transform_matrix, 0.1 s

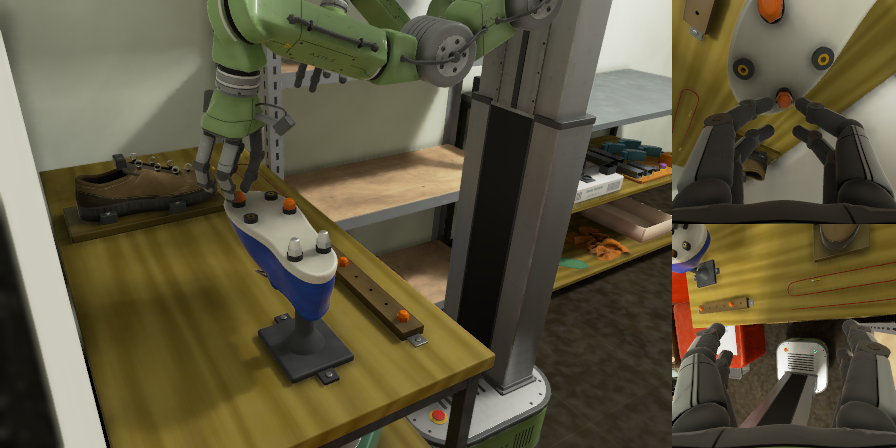R 344 -164 268, 37 32 -87, 0 -94 -34, 126, tips 18 -74 147, 18 74 147, -18 74 147, -18 -74 147. L 650 134 201, 12 -13 -98, 78 62 1, 23, tips 19 19 147, 18 -19 146, -18 -19 146, -18 19 146. Base. Camera 872 878 538, -43 -77 -47, -88 47 2
right matrix: 0.929 -0.002 0.370 0.344 -0.128 -0.940 0.317 -0.164 0.347 -0.342 -0.873 0.268; gripper: 0.126; thumb: 0.018 -0.074 0.147; index: 0.018 0.074 0.147; middle: -0.018 0.074 0.147; ring: -0.018 -0.074 0.147
left matrix: -0.610 0.783 0.117 0.650 0.772 0.621 -0.132 0.134 -0.176 0.010 -0.984 0.201; gripper: 0.023; thumb: 0.019 0.019 0.147; index: 0.018 -0.019 0.146; middle: -0.018 -0.019 0.146; ring: -0.018 0.019 0.146
base: 0.000 0.000 0.000

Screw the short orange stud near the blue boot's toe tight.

right matrix: 0.929 -0.002 0.370 0.344 -0.128 -0.940 0.316 -0.164 0.348 -0.341 -0.873 0.268
left matrix: -0.906 0.390 0.168 0.655 0.384 0.921 -0.066 0.140 -0.180 0.004 -0.984 0.200; index: 0.018 -0.020 0.146
